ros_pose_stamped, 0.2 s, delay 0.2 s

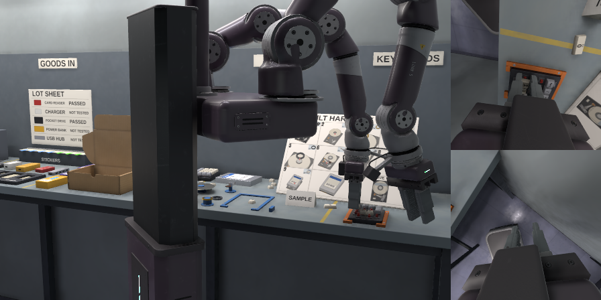R 339 -287 948, 30 -10 -95, -3 -100 9, 28. L 412 -2 896, -1 1 -100, 76 65 0, 17. Base. Camera -491 -983 1245, 45 88 -15, 89 -46 0
right_pose: {position: {x: 0.3389, y: -0.2874, z: 0.9480}, orientation: {x: 0.987, y: -0.007, z: 0.151, w: 0.049}}
right_gripper: {position: 0.0280}
left_pose: {position: {x: 0.4124, y: -0.0024, z: 0.8956}, orientation: {x: -0.419, y: -0.908, z: -0.001, w: 0.008}}
left_gripper: {position: 0.0172}
base: {forward: 0.0000, left: 0.0000, turn_left: 0.000}

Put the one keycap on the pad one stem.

left_pose: {position: {x: 0.4104, y: -0.0021, z: 0.8876}, orientation: {x: -0.419, y: -0.908, z: -0.001, w: 0.008}}
left_gripper: {position: 0.0122}
